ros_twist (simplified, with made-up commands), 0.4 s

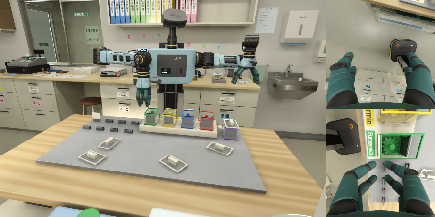R 456 -152 981, 2 0 -100, 99 -16 2, 16, tips 18 -16 132, 19 16 131, -19 16 131, -19 -16 131. L 301 421 1064, 0 0 -100, 0 -100 0, 112, tips 19 66 131, 19 -66 131, -19 -66 131, -19 66 131. Base. Camera 1382 -48 1281, -94 -1 -34, -1 100 0

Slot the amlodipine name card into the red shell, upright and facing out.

right_twist: {linear: {x: -0.031, y: -0.308, z: -0.031}, angular: {x: 0.00, y: 0.03, z: -0.02}}
right_gripper: {position: 0.016}
right_thumb: {thumb_x: 0.000, thumb_y: 0.000, thumb_z: 0.000}
right_index: {index_x: 0.000, index_y: 0.000, index_z: 0.000}
right_middle: {middle_x: 0.000, middle_y: 0.000, middle_z: 0.000}
right_ring: {ring_x: 0.000, ring_y: 0.000, ring_z: 0.000}
left_twist: {linear: {x: 0.000, y: -0.002, z: 0.001}, angular: {x: 0.00, y: 0.00, z: 0.00}}
left_gripper: {position: 0.112}
left_thumb: {thumb_x: 0.000, thumb_y: 0.000, thumb_z: 0.000}
left_index: {index_x: 0.000, index_y: 0.000, index_z: 0.000}
left_middle: {middle_x: 0.000, middle_y: 0.000, middle_z: 0.000}
left_ring: {ring_x: 0.000, ring_y: 0.000, ring_z: 0.000}
cmd_vel: {linear: {x: 0.000, y: 0.000}, angular: {z: 0.000}}
